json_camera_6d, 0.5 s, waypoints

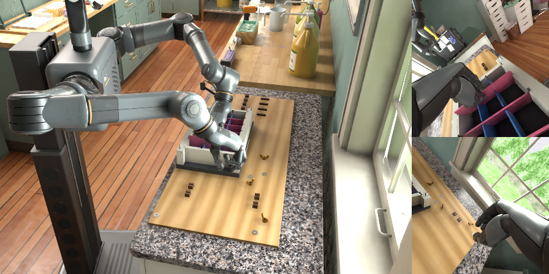R 57 76 1086, -1 83 55, 100 -4 7, 14, tips 17 32 124, 25 62 124, 6 62 125, -13 40 67. L 23 7 1395, -4 87 48, 27 -46 85, 0, tips 17 -39 123, 24 -52 125, 6 -52 124, -14 -43 56. Base. Camera 874, 0 -84 -55
{"right": {"position": [0.057, 0.076, 1.086], "rotation": [-0.082, -0.551, 0.831, 0.997, -0.037, 0.074], "gripper": 0.014, "thumb": [0.017, 0.032, 0.124], "index": [0.025, 0.062, 0.124], "middle": [0.006, 0.062, 0.125], "ring": [-0.013, 0.040, 0.067]}, "left": {"position": [0.023, 0.007, 1.395], "rotation": [-0.961, -0.165, 0.220, 0.272, -0.456, 0.847], "gripper": 0.000, "thumb": [0.017, -0.039, 0.123], "index": [0.024, -0.052, 0.125], "middle": [0.006, -0.052, 0.124], "ring": [-0.014, -0.043, 0.056]}, "base": [0.000, 0.000, 0.000]}

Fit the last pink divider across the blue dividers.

{"right": {"position": [0.057, 0.076, 1.086], "rotation": [-0.083, -0.551, 0.831, 0.997, -0.037, 0.074], "gripper": 0.015, "thumb": [0.017, 0.031, 0.124], "index": [0.025, 0.062, 0.124], "middle": [0.006, 0.062, 0.125], "ring": [-0.013, 0.041, 0.066]}, "left": {"position": [0.023, 0.029, 1.409], "rotation": [-0.962, -0.164, 0.221, 0.272, -0.456, 0.847], "gripper": 0.000, "thumb": [0.022, -0.071, 0.107], "index": [0.022, -0.033, 0.115], "middle": [0.006, -0.038, 0.115], "ring": [-0.013, -0.043, 0.057]}, "base": [0.000, 0.000, 0.000]}
